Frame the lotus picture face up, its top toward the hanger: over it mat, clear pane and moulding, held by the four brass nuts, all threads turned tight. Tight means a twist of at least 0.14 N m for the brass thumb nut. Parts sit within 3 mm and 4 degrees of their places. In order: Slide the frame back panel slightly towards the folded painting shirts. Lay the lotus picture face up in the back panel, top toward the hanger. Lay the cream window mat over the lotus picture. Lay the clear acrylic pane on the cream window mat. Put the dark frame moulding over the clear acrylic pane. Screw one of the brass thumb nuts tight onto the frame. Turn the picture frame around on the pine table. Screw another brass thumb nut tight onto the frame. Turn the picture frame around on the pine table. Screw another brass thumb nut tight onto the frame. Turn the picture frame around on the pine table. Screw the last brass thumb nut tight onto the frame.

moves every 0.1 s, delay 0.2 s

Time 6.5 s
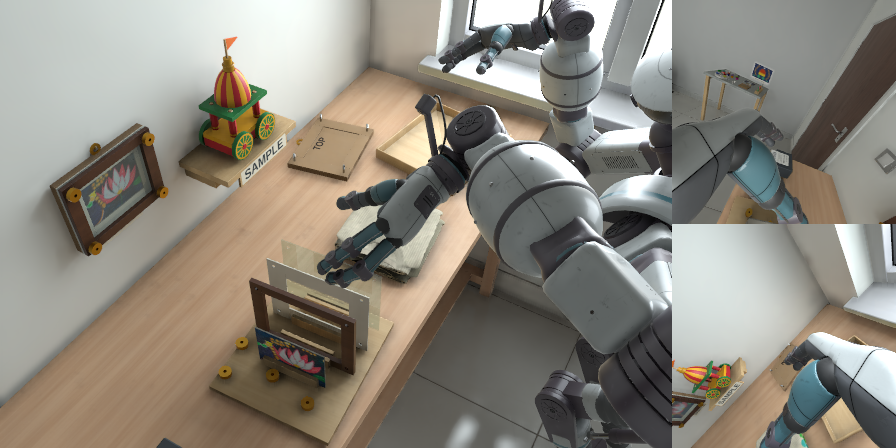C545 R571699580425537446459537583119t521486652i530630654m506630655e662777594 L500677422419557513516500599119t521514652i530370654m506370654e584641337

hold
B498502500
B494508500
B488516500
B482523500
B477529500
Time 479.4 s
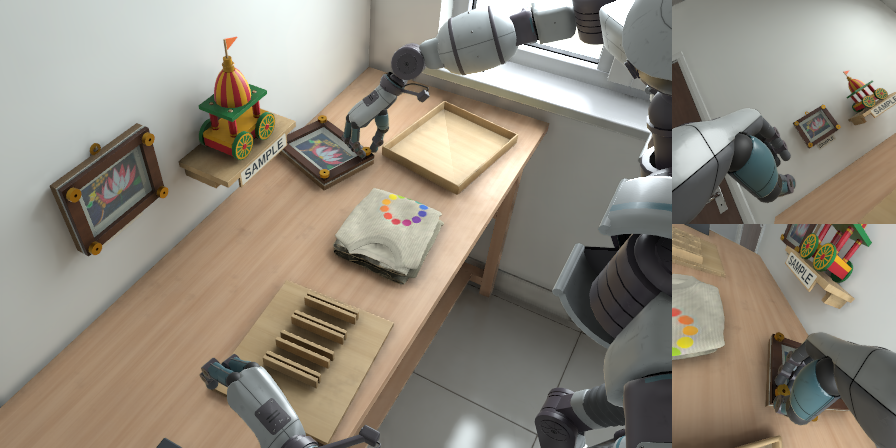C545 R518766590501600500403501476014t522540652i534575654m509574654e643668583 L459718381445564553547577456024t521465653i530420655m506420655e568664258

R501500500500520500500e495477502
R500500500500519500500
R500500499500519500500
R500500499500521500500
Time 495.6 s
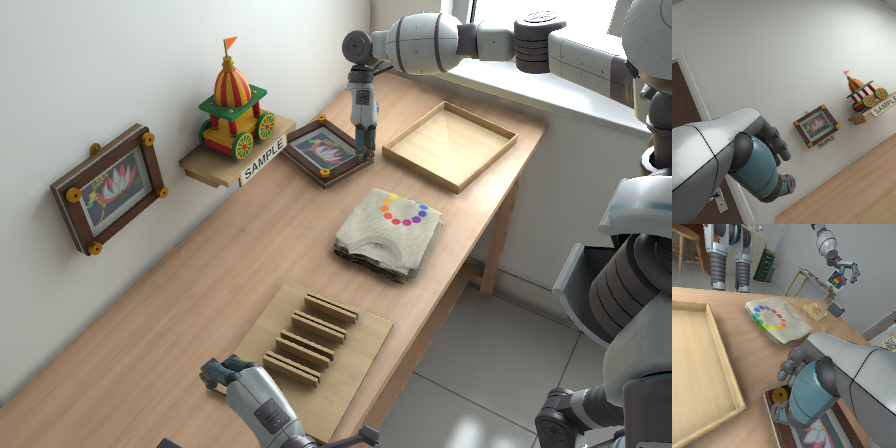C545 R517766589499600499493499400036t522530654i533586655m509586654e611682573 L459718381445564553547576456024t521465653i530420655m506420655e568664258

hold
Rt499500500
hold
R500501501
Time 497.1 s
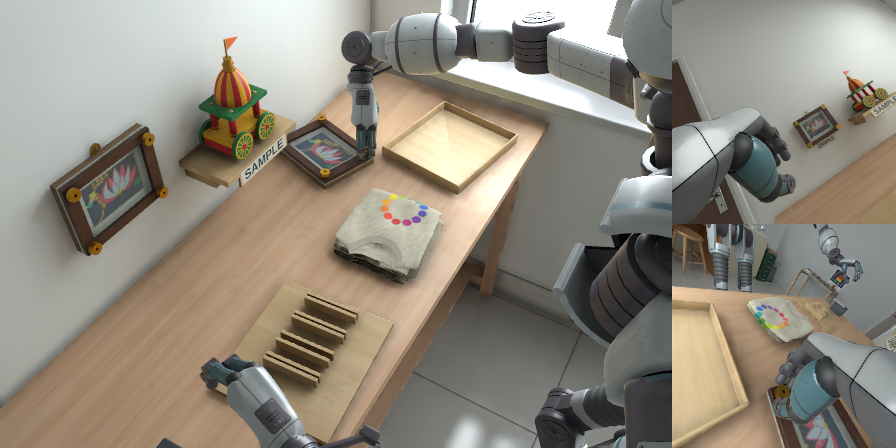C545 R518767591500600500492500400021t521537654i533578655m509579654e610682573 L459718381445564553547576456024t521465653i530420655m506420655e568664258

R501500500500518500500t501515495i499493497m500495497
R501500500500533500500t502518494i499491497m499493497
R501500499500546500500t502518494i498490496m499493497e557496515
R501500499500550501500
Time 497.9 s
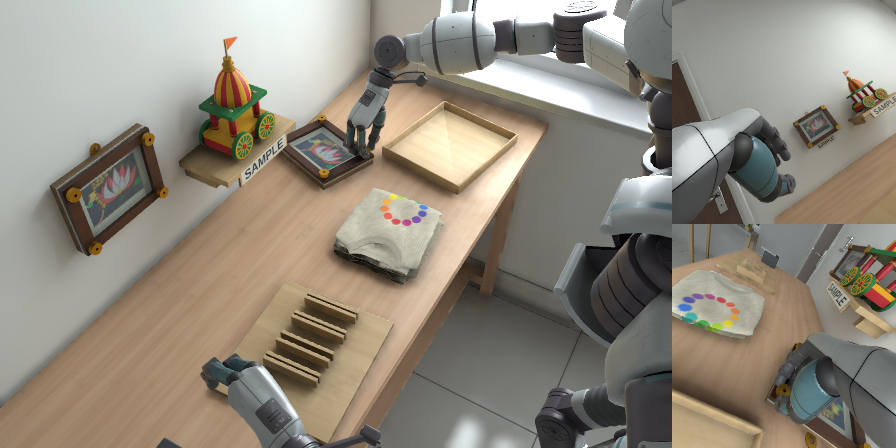C545 R518767591502600500422501437014t520541652i534575654m508576653e636678580 L459718381445564553547577456024t521465653i530420655m506420655e568664258

R501500500501528501500t503516495i498492497m500494498e506467506
R501500500501525500500t504517495i498491497m500493498e501467504
R501500500500522500500t504518494m500493497
R500501500500520500500
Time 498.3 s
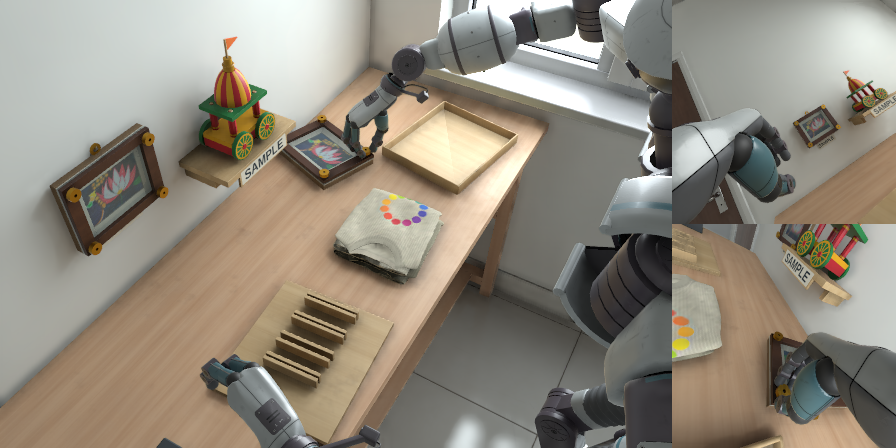C545 R518767590501600500402501479014t520541653i534574654m509576653e643665583 L459718381445564553547576456024t521465653i530420655m506420655e568664258

R500500500501520500500t503518495
R500500499501520500500t503517495e500492500
R500501499500520500500
R500501500500523500500
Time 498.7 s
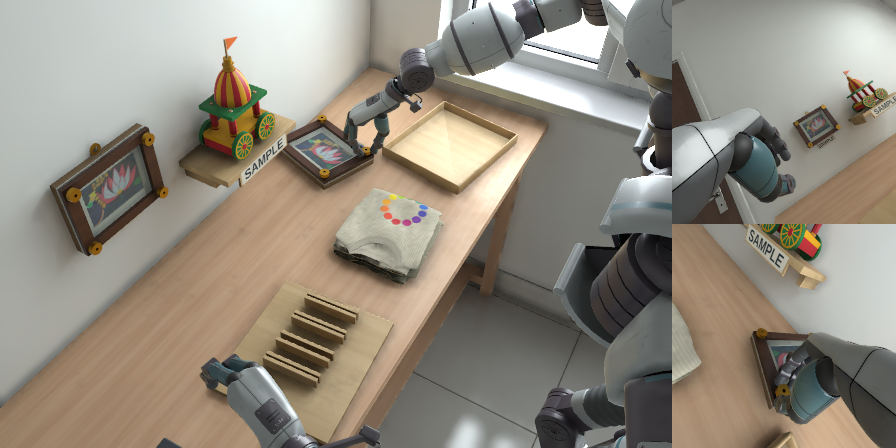C545 R518767590500600500400500510014t521541653i534575654m509576653e643657584 L459718381445564553547577456024t521465653i530420655m506420655e568664258

R500500500500527500500
R499500500501529500500t503516495m499494498e497513499
R499500500501533500500
R498500500501541499500e479511498
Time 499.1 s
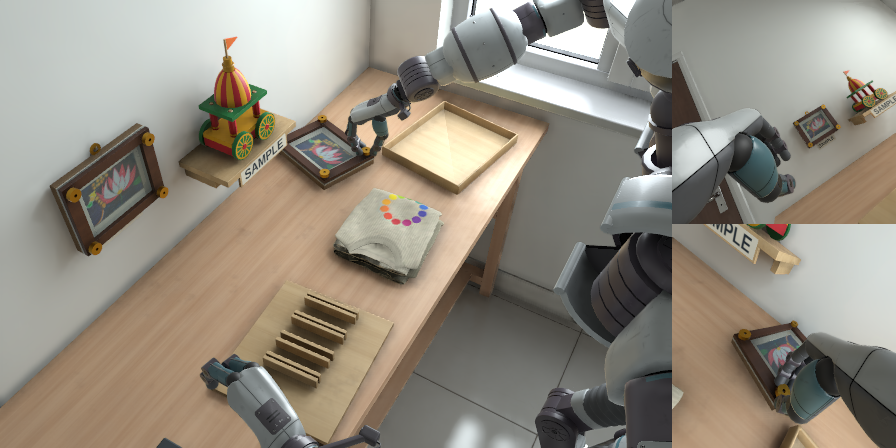C545 R518767590500600499409500542014t521541653i534575654m509576653e644659583 L459718381445564553547576456024t521465653i530420655m506420655e567664258

R498500500501549499500
R498500500501553499500e458512494
R498500500501555499500
R499499500501556499500e448514488
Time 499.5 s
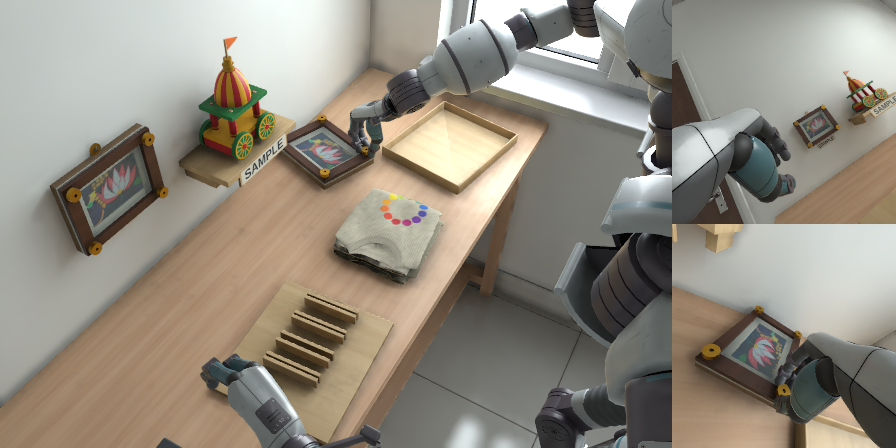C545 R518767590499600499447500585014t521541653i534575654m508575653e637665582 L459718381445564553547576456024t521465653i530420655m506420655e568664258

R499499499500556498500
R499499499500555498500e449516483
R498499498500555498500t504515495i498492497
R499499498500556498500e455518480
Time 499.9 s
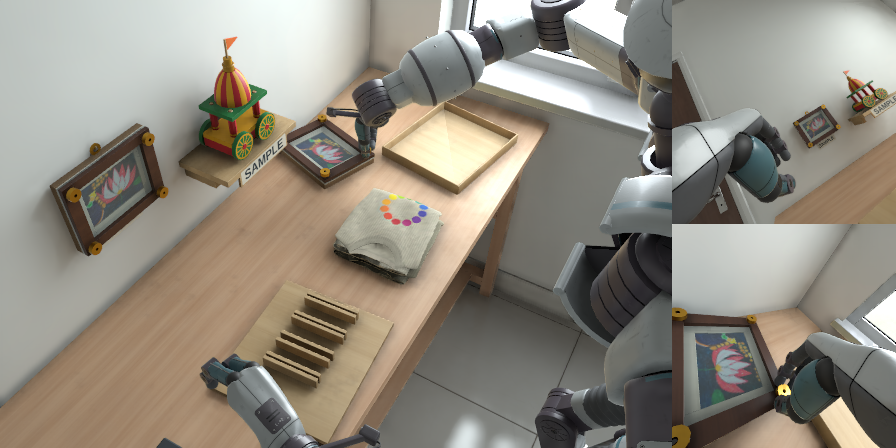C545 R517767590498600500524501597014t521541653i534574654m508576654e618671578 L459718381445564553547576456024t521465653i530420655m506420655e568664258

R499499499499554498500
R499499499499545499500
R499499498499533499500t503516495i497490497
R500499498499518499500
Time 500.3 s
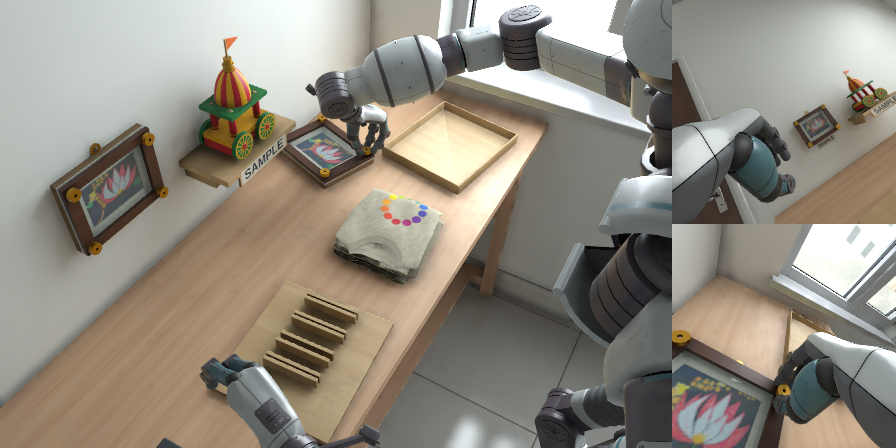C545 R517767590499600501586500551014t522541653i534575654m508576654e601678570 L459718381445565553547576456024t521465653i530420655m506420655e568664258

Rt502517495i497489496m501493497
Rt502514496i498490497m501495498
Rt501511497i498492497m501496498
hold
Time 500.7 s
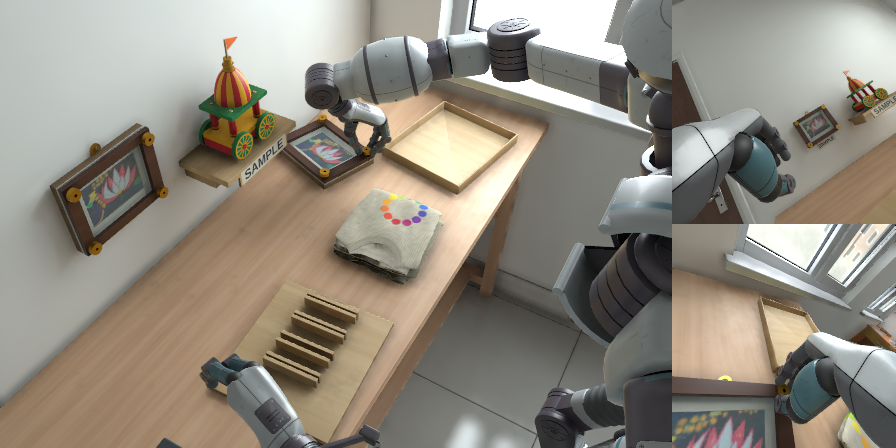C545 R517767590500600500598500522014t522541653i534575655m508575654e596682567 L459718381445564553547576456024t521465653i530420655m506420655e568664258

Rt501511497
R500498499
hold
Rt501513496
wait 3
R500498500t501509498i499494499m500497499
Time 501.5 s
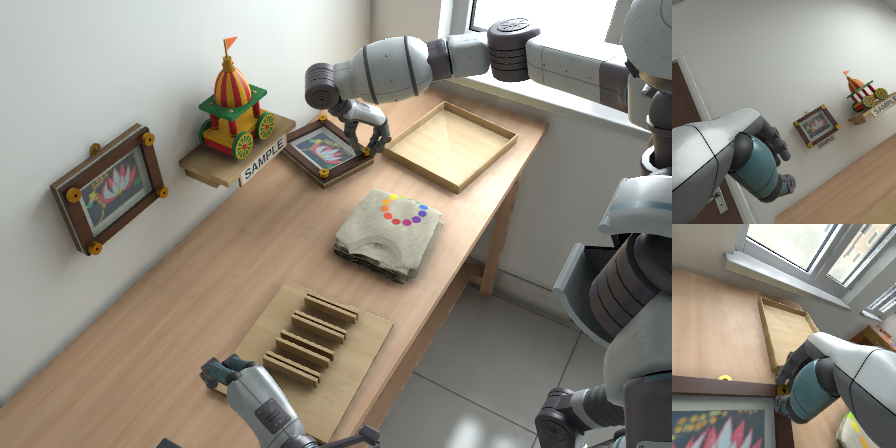C545 R517767590500600500597500522015t522541653i533575654m509576654e596682567 L459718381445564553547576456024t521465653i530420655m506420655e568664258

Rt500503500i500498500m500499500
Rt500499500i500501500m500501500
R500498499
R500498499500498500500t500499499i499501499m500501499e500495501
R500499500500495500500t500499500
R500499500500489500500t500497500i500503500m500503500
R500500500500482500500t500493500i500508500m500508500
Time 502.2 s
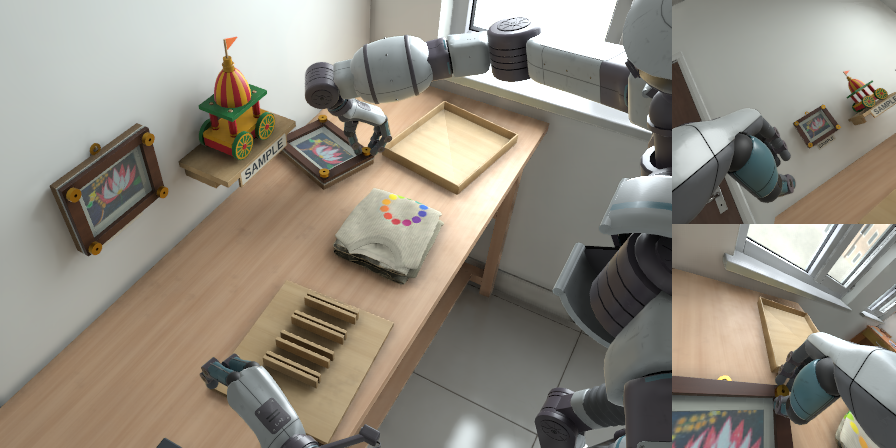C545 R517766590500600500597500523018t522539653i534578655m509578654e596681567 L459718381445564553547577456024t521465653i530420655m506420655e568664258

R500500500500467500500t500492500i500510500m500511501
R501501500500453500500i500506500m500506501e528483517
R502501499500447500500
R502499499500445501500m500499500e542479520
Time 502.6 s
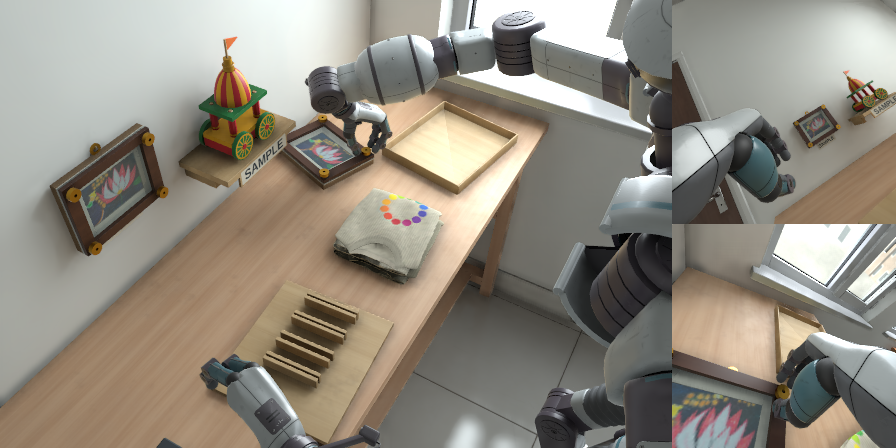C545 R517766590500600500587500550031t522533653i533584654m509585654e600679569 L459718381445564553547576456024t521465653i530420655m506420655e568664258

R502500499500445501500i500499500
R501500500499445501500e549482516
R501500500499445501500
R501499500499445501500e551485511
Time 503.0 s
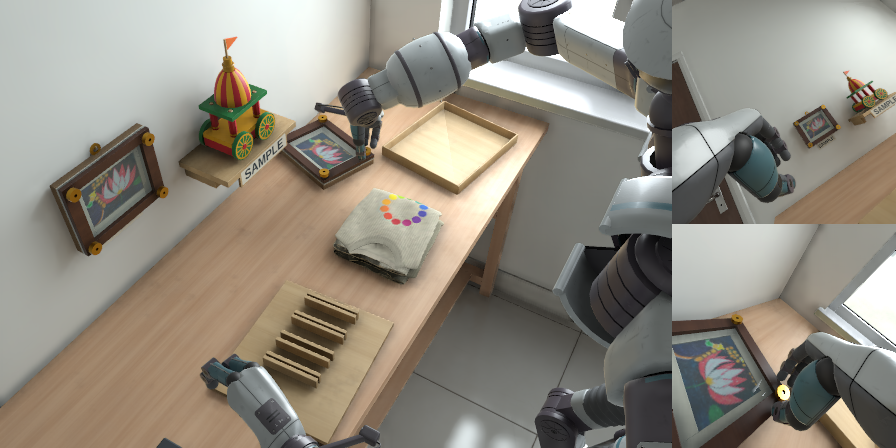C545 R517766590501600500525499597036t522530653i533587655m509587654e616671577 L459718381445564553547577456024t521465653i530420655m506420655e568664258

R502501499499445501500
R501499500499446502500e542486506
R502500501499454502500
R501499502499463501500
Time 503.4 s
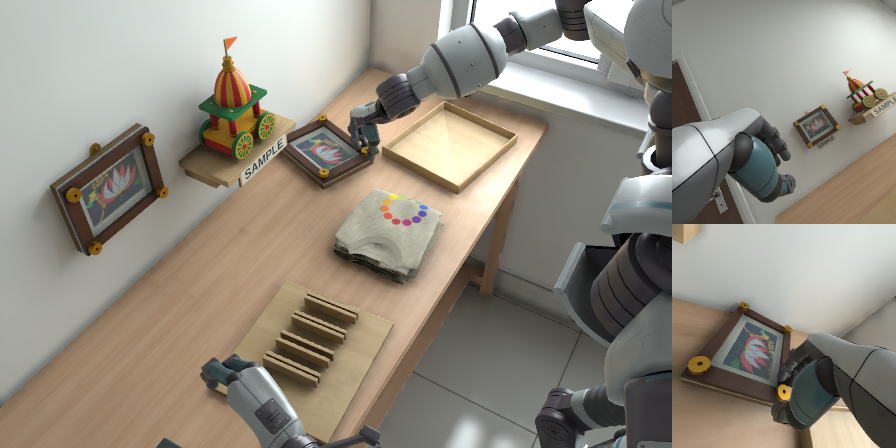C545 R517766589502600501448500585036t522530653i533586654m509587654e635665582 L459718381445564553547577456024t521465653i530420655m506420655e567664258

R500501500498467501500e508486502
R500500501498471501500e499481501
R500499502499477501500
R499498502499481501500e492484500
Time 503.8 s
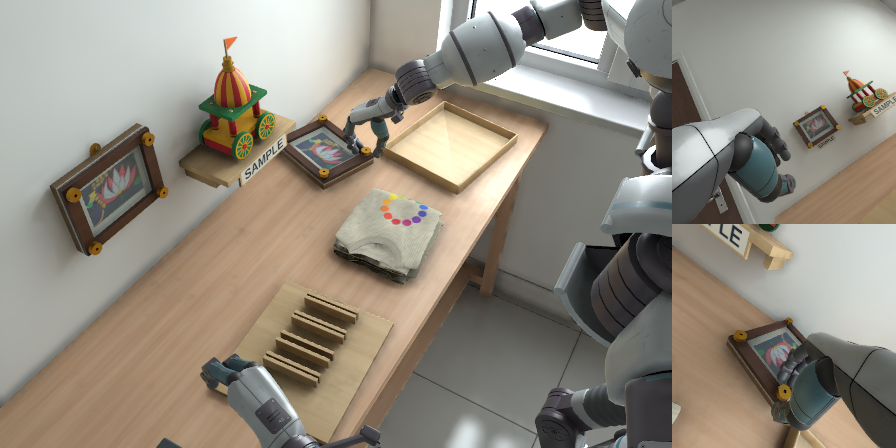C545 R518766589501600501409501541036t522530653i533586654m509587654e643659584 L459718381445564553547577456024t521465653i530420655m506420655e568664258

R501502501499482500500
R500499501499482500500
R499499501499482500500e503514500
R499500500500480500500e507528499
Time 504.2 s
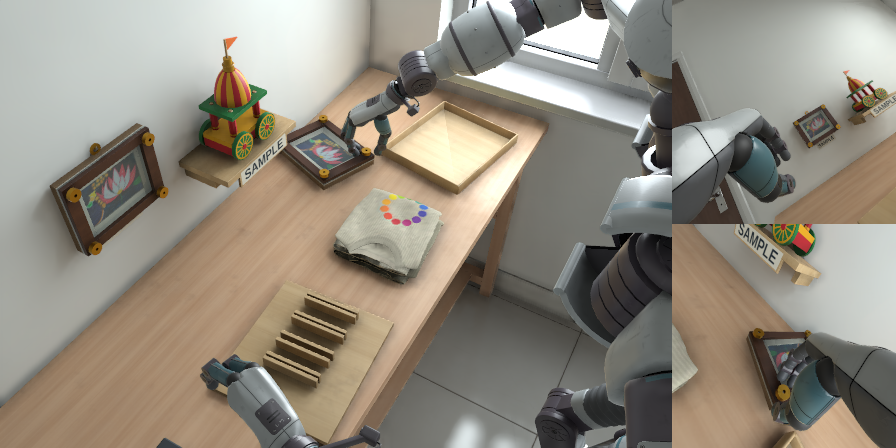C545 R518766589500600501401500511036t522530653i533586655m509586654e641653584 L459718381445564553547576456024t521465653i530420655m506420655e567664258

R501501500500477500500e508535498
R500499501500476501500e503534497
R500501500499476500500e498533496
R499499501499474500500e492532494
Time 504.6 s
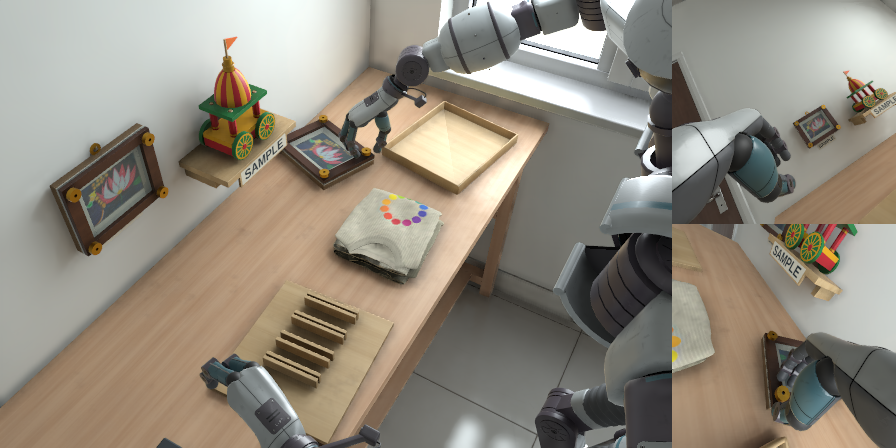C545 R517766590500600501402500482036t522530653i533586655m509586654e643662583 L459718381444564553547577456024t521465653i530420655m506420655e568664258

R499500501500465500500e480536492
R499501501500457500500
R499502500500451499500
R498500501500448499500
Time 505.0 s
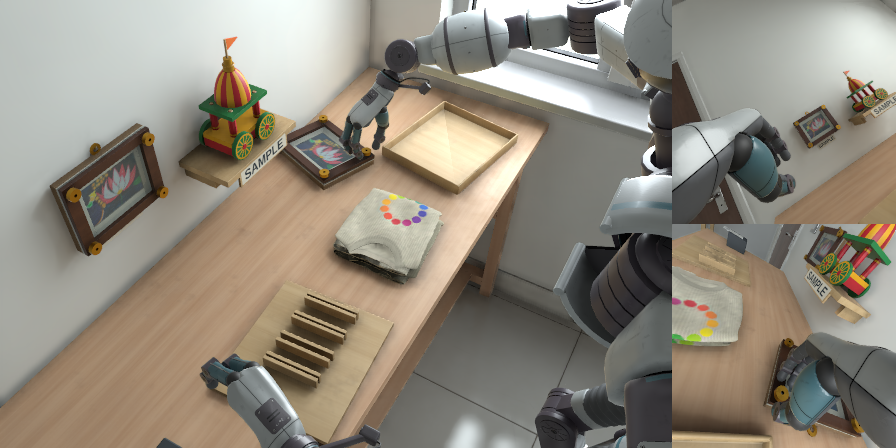C545 R517765590500600500417500444036t522530653i533586655m509586654e639676581 L459718381445564553547577456024t521465653i530420655m506420655e568664258

R498500500501453499500
R499500500501462499500e450498486
R500499501501477498500
hold
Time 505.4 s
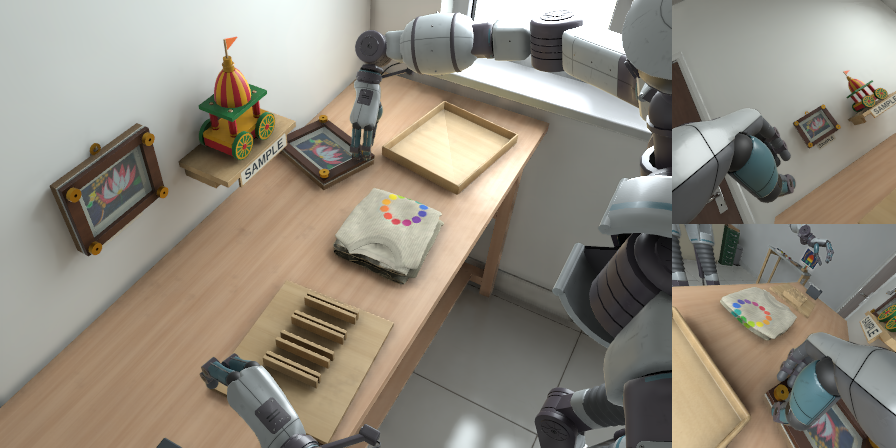C545 R517766590498600499473499404036t522530653i533586655m509586654e618683575 L459718381445565553547576456024t521465653i530420655m506420655e568664258

hold
R500499501501500499500
Ri500499500
R500501500t500504500i500496500m500496500
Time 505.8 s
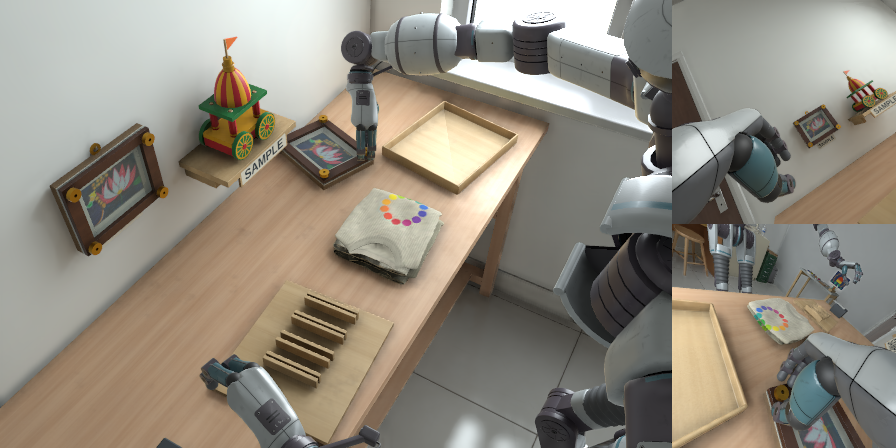C545 R517766590500600499493499400036t522530653i533586655m509586654e610682573 L459718381445564553547576456024t521465653i530420655m506420655e567664258

R500502501t500507500i500492500m500492500
R501502502500501500500t500510500i500490500m500490500
R502500502t500501500i500499500m500499500
R502500501500502500500t500504499i500498499m500499499
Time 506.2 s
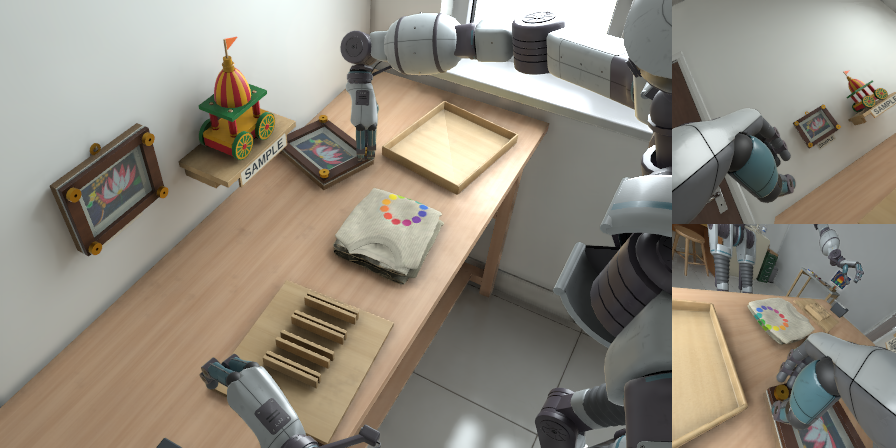C545 R517766590500600500493500400029t522533653i533582655m509583654e610682573 L459718381445564553547576456024t521465653i530420655m506420655e567664258

R500500500500502500500t501508497i499497498m500498498
R500500500500508500500t501513497i499493498m500494498
R500500500500515500500t501508498i499495499m500496499
R501500500500530500500t501508498i500494499m500496499
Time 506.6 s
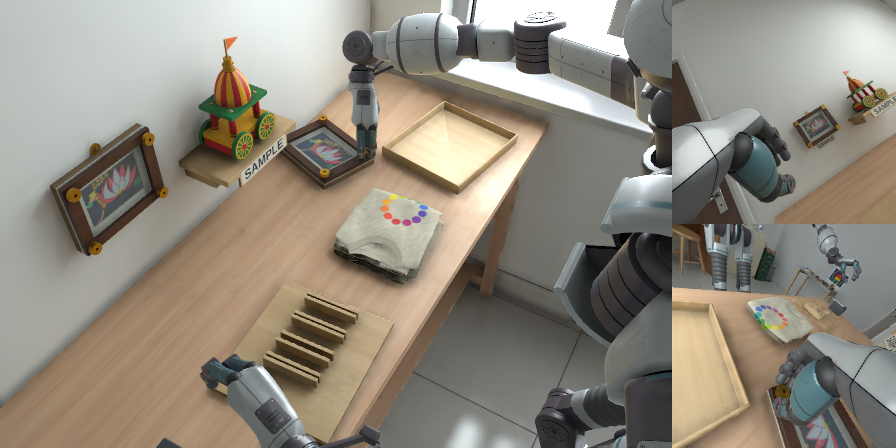C545 R518767591500600500491500400019t522539652i533578654m509579653e611682573 L459718381445564553547577456024t521465653i530420655m506420655e567664258

R501500500500545500500t501510498i499493499m500495499e555496515
R501500500500552501500t501512497i499493498
R501500499500551502500i499493498m499494498e557482513
R500500499500545502500t501514496i499492498m499493498e542472511
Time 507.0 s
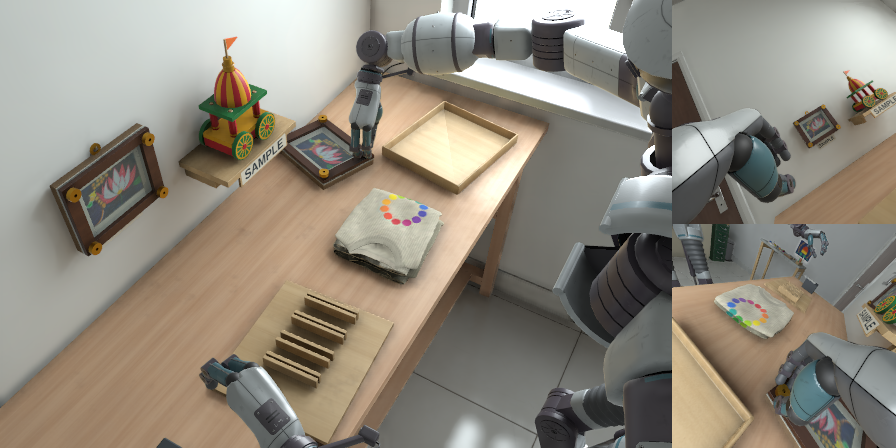C545 R518767590502600500452501412017t522540652i534577654m509577653e625682577 L459718381445564553547577456024t521465653i530420655m506420655e567664258

R500500499500536501500e527471508
R500501499500530501500e516470506
R500501499500528501500e507465505
R500501500500525501500e501466504
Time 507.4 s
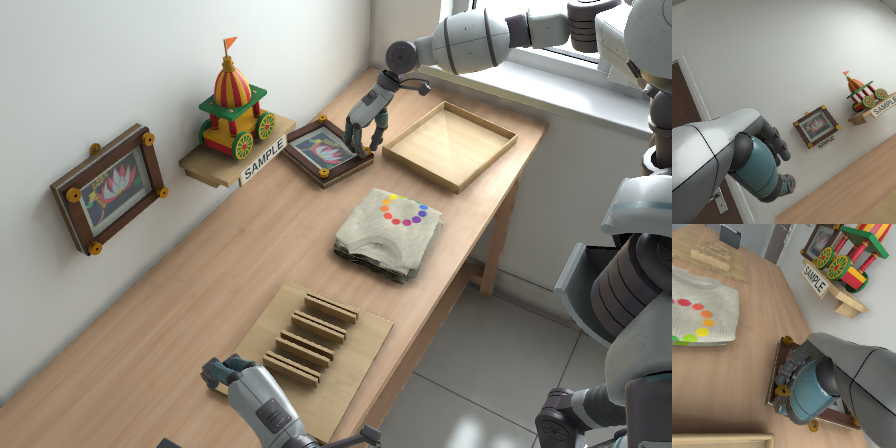C545 R518766590501600500409501459016t522540652i534576654m508576654e642672582 L459718381445564553547577456024t521465653i530420655m506420655e568664258

R500501500500522501500
R500501500501520500500e496477501
R500501500501519500500e495480500
R500501500500518500500
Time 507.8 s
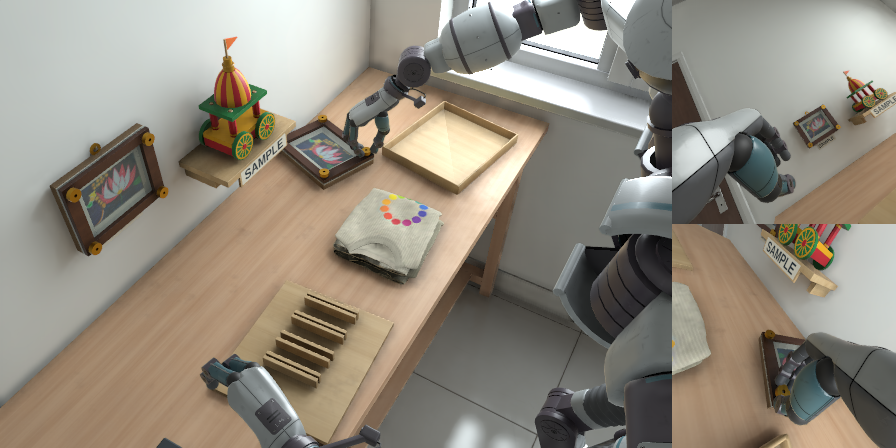C545 R518766590500600500400500495015t522540652i534576654m508576654e643659584 L459718381445564553547576456024t521465653i530420655m506420655e568664258

R500501500500519500500
R500501500500522500500
R500501500500526500500e502512500
R499501500500529500500
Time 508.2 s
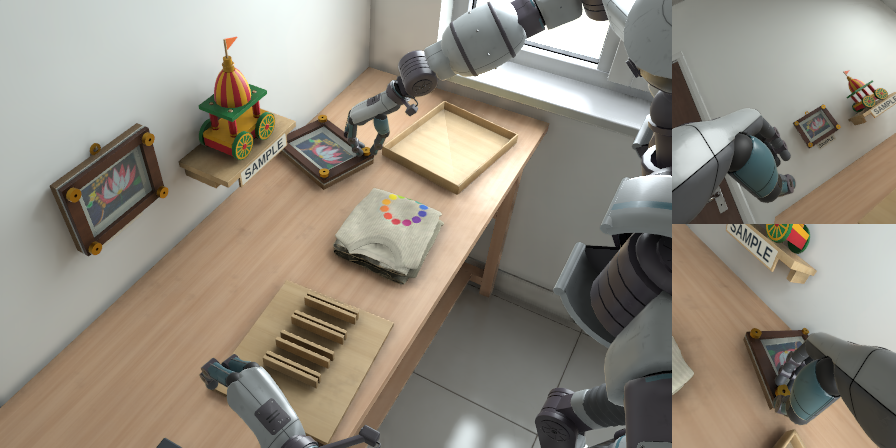C545 R518766590500600500403500522015t523541652i534576654m508576654e642655584 L459718381445564553547576456024t521465653i530420655m506420655e567664258

R499501500501531500500t499513496
R499500501501539500500e484513498
R499501501501548499500
R498500500501553499500e459513494
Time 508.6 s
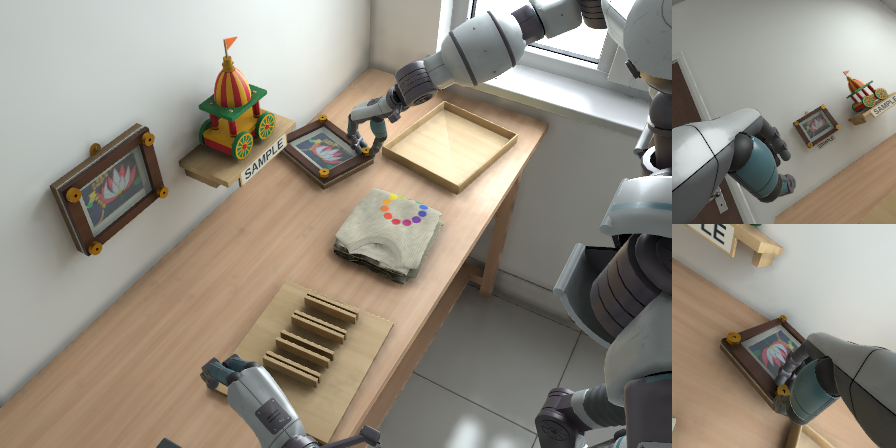C545 R518766590500600499419500559015t523541652i534576654m508576654e642660583 L459718381445564553547577456024t521465653i530420655m506420655e568664258

R498500500501555499500
R498500500501556499500e449513489
R499500500501556498500
R499500499500556498500e448517483
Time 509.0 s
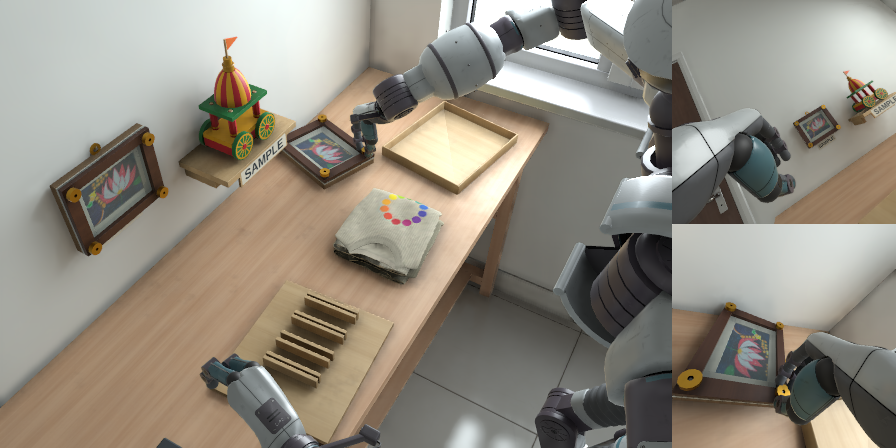C545 R517766590499600499489501599015t522541652i534576654m508576654e623667580 L459718381445564553547576456024t521465653i530420655m506420655e568664258

R499500499500556498500
R499500499500555498500e455519480
R499500498500554498500
R499500498499547498500
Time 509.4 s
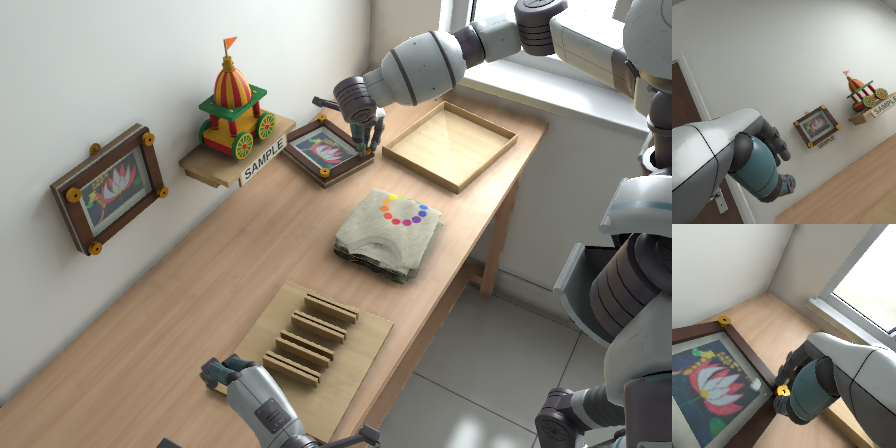C545 R517766590498600500557501582015t521541652i534576654m508576654e609672575 L459718381444564553547577456024t521465653i530420655m506420655e568664258

R499500498499537499500e477512486
R500500498499521499500
R500500499499508499500
Rt500510497i499494498m501495497
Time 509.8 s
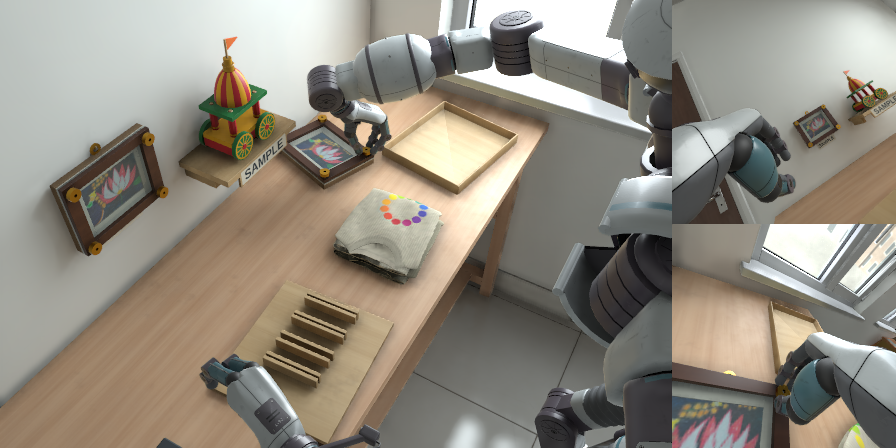C545 R517767590499600501596500529015t521541652i534576654m508577654e597679568 L459718381445564553547576456024t521465653i530420655m506420655e568664258

Rt500507498i499496498m501496498
R500500499
hold
hold
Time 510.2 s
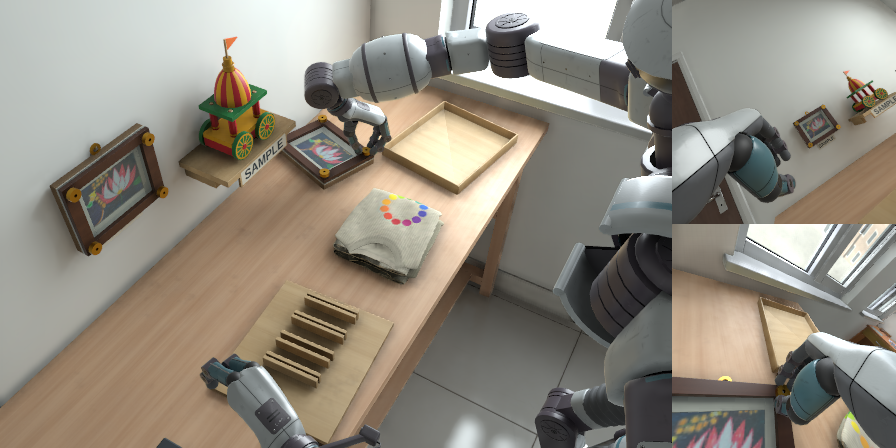C545 R517767590500600500597500522016t521541652i534576654m509577654e595679567 L459718381445564553547576456024t521465653i530420655m506420655e568664258

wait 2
Rt500504499i499497499m500497499
Rt500501500i500499500m500499500
Rt500499500i500501500m500501500
R500500499500499500500
R500500500500498500500t500499500i500501500m500501500
R500500500500495500500t500499500i500501500m500501500
R500499500500490500500t500495500i500505500m500505500
R500499500500482500500t500492500i499509500m500509500
R501500500500469500500
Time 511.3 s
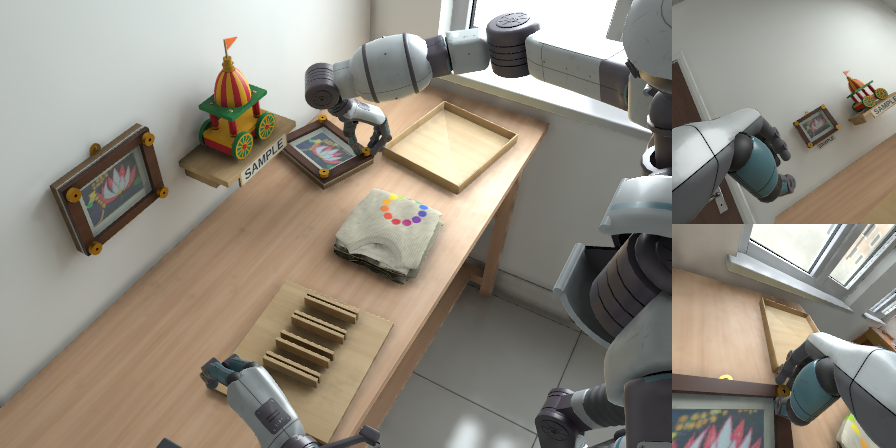C545 R517767590500600500597500526020t521538653i534578654m509579654e596679567 L459718381445564553547577456024t521465653i530420655m506420655e568664258

R501500500500458500500i500504500m500504500e525484515
R501500499500453500500
R501500499500451501500m500499500e535481517
R502501499500451501500
